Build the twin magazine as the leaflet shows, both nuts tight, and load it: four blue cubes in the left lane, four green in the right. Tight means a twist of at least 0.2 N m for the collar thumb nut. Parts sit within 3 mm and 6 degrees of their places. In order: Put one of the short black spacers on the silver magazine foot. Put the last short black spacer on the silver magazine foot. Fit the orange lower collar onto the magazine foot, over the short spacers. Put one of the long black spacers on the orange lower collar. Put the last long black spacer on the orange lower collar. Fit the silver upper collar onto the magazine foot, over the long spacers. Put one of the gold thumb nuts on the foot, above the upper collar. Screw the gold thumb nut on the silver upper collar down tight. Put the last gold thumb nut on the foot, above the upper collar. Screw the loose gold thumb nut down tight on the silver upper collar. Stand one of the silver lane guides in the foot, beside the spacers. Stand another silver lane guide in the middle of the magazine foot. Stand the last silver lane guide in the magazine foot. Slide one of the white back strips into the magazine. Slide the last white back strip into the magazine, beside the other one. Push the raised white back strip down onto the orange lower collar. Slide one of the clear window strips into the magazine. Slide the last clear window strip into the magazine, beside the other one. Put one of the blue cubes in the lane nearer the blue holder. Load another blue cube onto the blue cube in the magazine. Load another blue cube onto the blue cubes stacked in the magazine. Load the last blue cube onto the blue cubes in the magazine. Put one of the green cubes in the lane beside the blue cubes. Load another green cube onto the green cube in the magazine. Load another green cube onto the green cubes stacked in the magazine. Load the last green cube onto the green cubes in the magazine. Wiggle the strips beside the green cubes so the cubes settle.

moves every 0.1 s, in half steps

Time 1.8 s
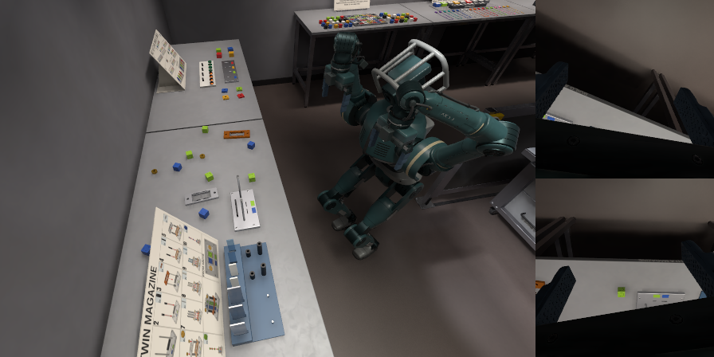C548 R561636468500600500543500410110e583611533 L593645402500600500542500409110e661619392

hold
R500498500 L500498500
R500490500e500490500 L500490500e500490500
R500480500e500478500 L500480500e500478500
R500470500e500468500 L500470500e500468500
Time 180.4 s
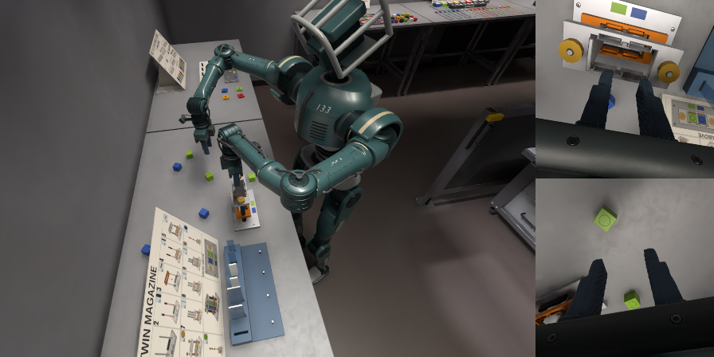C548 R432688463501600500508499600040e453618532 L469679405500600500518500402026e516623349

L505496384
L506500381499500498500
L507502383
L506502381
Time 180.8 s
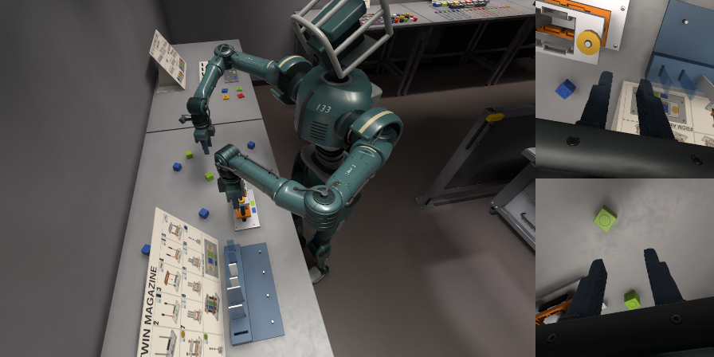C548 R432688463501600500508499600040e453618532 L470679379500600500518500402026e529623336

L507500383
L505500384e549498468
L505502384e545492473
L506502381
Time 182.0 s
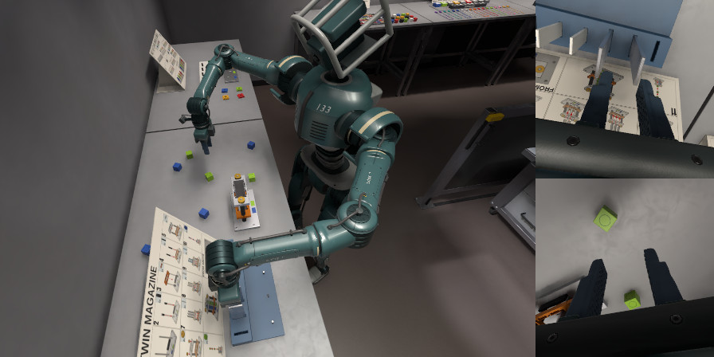C548 R432688463501600500508499600040e453618532 L474681306501600501518501402026e546624325

L502514467
L498508488
hold
L498500501
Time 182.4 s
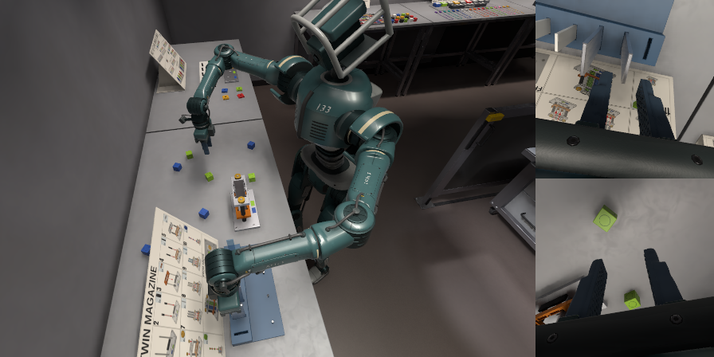C548 R432688463501600500508499600040e453618532 L474682303501600500517500402026e545625326

hold
L500506500
L501518502502500499500
L501532502
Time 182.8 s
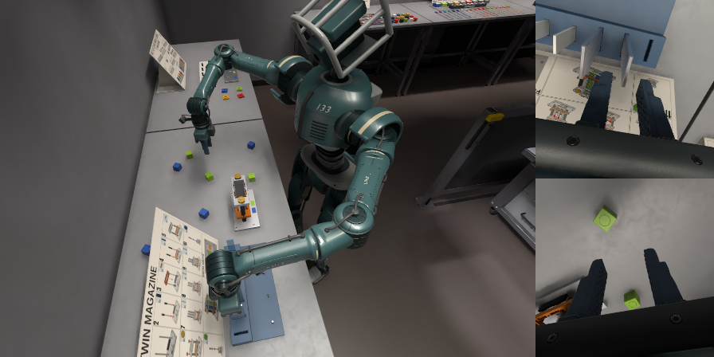C548 R432688463501600500508499600040e453618532 L474685304501600501517501402026e545625326

L498540501
L500540500499500498500
L500534500
L500524500
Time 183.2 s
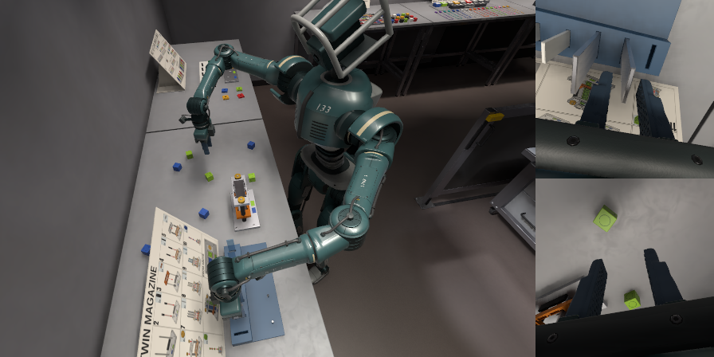C548 R432688463501600500508499600040e453618532 L474693304502600500517500402026e544629326

L500510500
hold
hold
L500500500500500500474
hold
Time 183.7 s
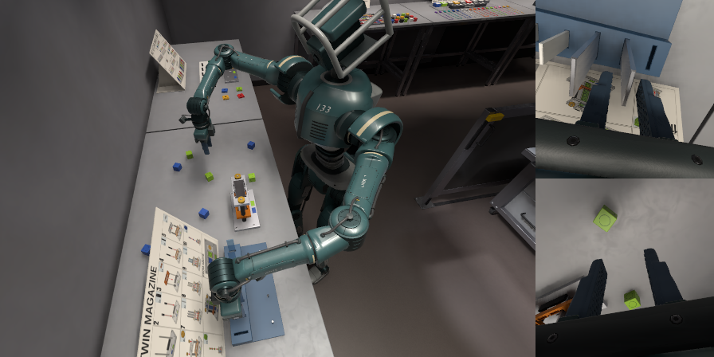C548 R432688463501600500508499600040e453618532 L474694304502600500517500402026e544630326

hold
hold
hold
hold
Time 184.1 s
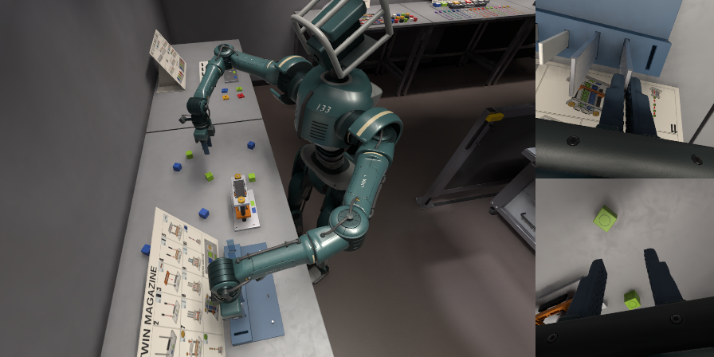C548 R432688463501600500508499600040e453618532 L474694303502600500517500402004e544630326

hold
hold
L500480500
L500458500
L498432501
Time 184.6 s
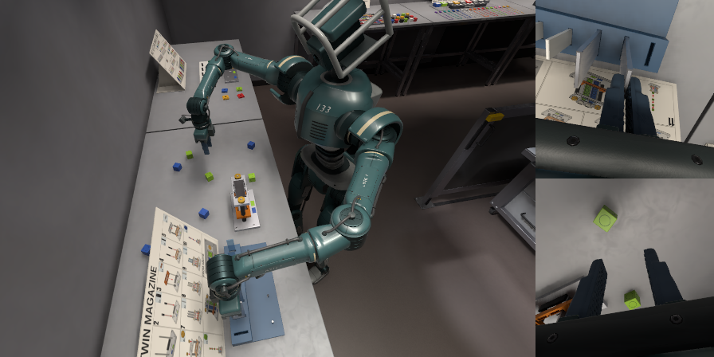C548 R432688463501600500508499600040e453618532 L474688304502600500517500402004e544628326

L498416501
L498408504e501452502
Re500498500 L496408508
L491406515
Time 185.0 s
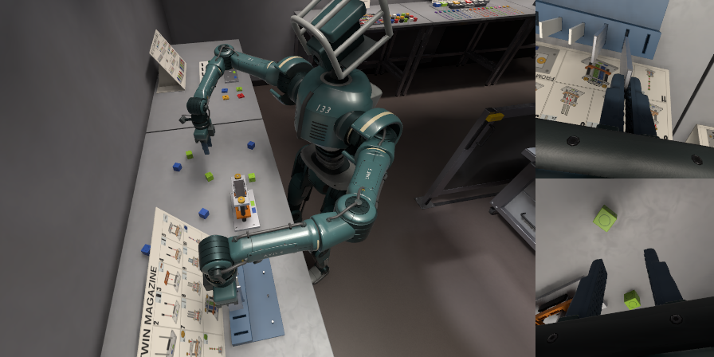C548 R432688463501600500508499600040e453618532 L473668305502600500517500402004e544619326

L486406524
L479412538
L472416551
L462434570
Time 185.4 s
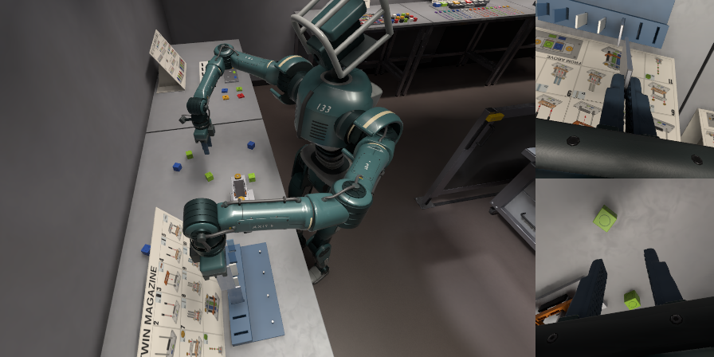C548 R432688463501600501508499600040e453618532 L468649314502600500517500402004e540610330

L455454587501500502500
L451474600
L453492606
L459500614e463492531
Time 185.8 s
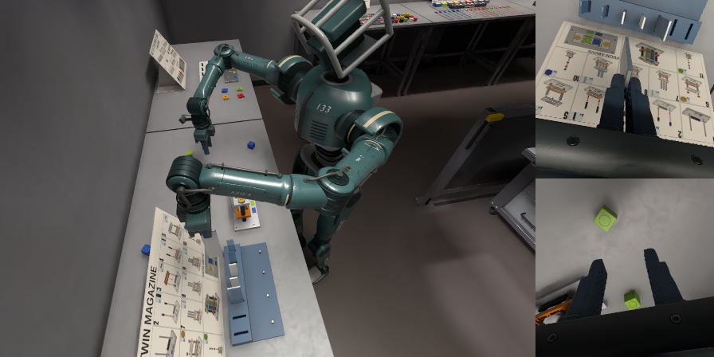C548 R432688463501600501508499600040e453618532 L458645336501600500517500402004e532608336

L470500615
L484498619
L494498619
L504500618
